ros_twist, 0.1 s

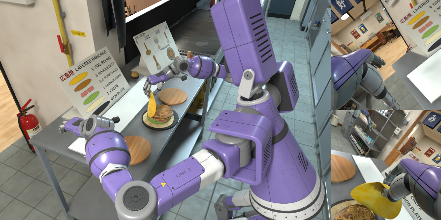R 578 -92 159, 21 24 -95, 61 73 32, 0, tips 16 43 122, 21 56 124, 4 57 124, -12 54 122. L 602 336 190, 34 0 -94, -94 0 -34, 96, tips 15 12 123, 21 -106 124, 4 -106 125, -13 -107 122. Base. Camera -31 699 824, 44 -67 -60, -83 -56 2

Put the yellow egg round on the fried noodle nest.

right_twist: {linear: {x: -0.064, y: -0.077, z: -0.076}, angular: {x: 0.06, y: -0.04, z: 0.00}}
right_gripper: {position: 0.000}
right_thumb: {thumb_x: 0.000, thumb_y: 0.000, thumb_z: 0.000}
right_index: {index_x: 0.000, index_y: 0.000, index_z: 0.000}
right_middle: {middle_x: 0.000, middle_y: 0.000, middle_z: 0.000}
right_ring: {ring_x: 0.000, ring_y: 0.000, ring_z: 0.000}
left_twist: {linear: {x: 0.000, y: 0.000, z: 0.000}, angular: {x: 0.00, y: 0.00, z: 0.00}}
left_gripper: {position: 0.096}
left_thumb: {thumb_x: 0.000, thumb_y: 0.000, thumb_z: 0.000}
left_index: {index_x: 0.000, index_y: 0.000, index_z: 0.000}
left_middle: {middle_x: 0.000, middle_y: 0.000, middle_z: 0.000}
left_ring: {ring_x: 0.000, ring_y: 0.000, ring_z: 0.000}
cmd_vel: {linear: {x: 0.000, y: 0.000}, angular: {z: 0.00}}
